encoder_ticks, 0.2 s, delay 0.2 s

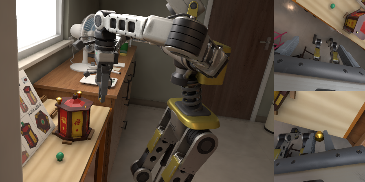R joints 82 64 -111 122 -109 69 51, 336 -255 837, 0 0 -100, 19 -98 0, 23. L joints 118 44 -106 109 -70 87 -118, 406 172 1073, 0 0 -100, 0 -100 0, 110. Torso joints 432. Base. Camera 530 990 1373, -27 -90 -35, -96 24 12
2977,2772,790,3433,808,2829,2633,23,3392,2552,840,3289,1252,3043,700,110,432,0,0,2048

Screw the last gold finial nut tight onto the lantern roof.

3039,2682,801,3419,879,2867,2167,0,3387,2553,837,3292,1246,3037,701,110,436,0,0,2048
